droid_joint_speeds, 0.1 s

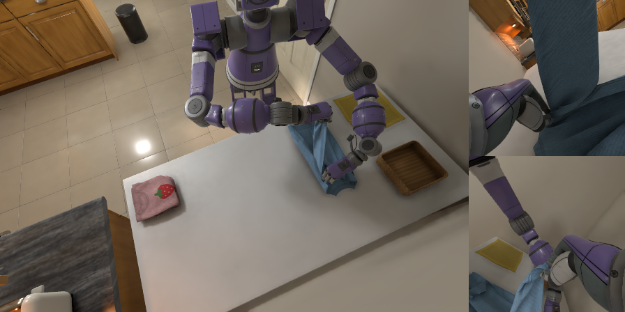R joints 91 17 -74 94 106 -44 -34, 408 184 1111, -5 44 -89, -11 89 45, 0, tips 18 41 123, 16 57 125, 6 45 63, -11 43 56. L joints 66 44 -62 59 -62 54 98, 544 219 854, 9 -20 -97, -35 91 -22, 0, tips 16 -40 123, 17 -56 124, 7 -45 63, -10 -43 56. Torso joints 493. Base. Camera 888 -149 1833, -47 -2 -88, 13 99 -9

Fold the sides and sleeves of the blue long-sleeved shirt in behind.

[-0.07, -0.09, -0.01, -0.06, -0.01, 0.04, -0.02, 1.00, 0.000, 0.000, 0.000, 0.000, 0.000, 0.000, 0.000, 0.000, 0.000, 0.000, 0.000, 0.000, -0.05, -0.03, 0.04, -0.11, 0.07, 0.05, -0.11, 1.00, 0.000, 0.000, 0.000, 0.000, 0.000, 0.000, 0.000, 0.000, 0.000, 0.000, 0.000, 0.000, 0.008, 0.000, 0.000, 0.00]
